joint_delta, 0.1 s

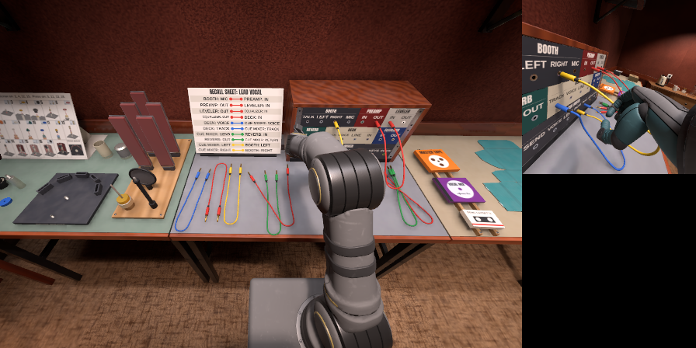R joints -17 28 -12 100 108 -54 -26, 582 -92 199, 54 -24 -81, -3 -96 27, 2, tips 14 28 91, 15 48 92, 5 37 63. Torso joints 561. Base. Head 0 49. Camera 18 159 710, 66 0 -75, 0 -100 0

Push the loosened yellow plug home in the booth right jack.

R605469524412628583335498t501502498i501496498m500500499 B500500500
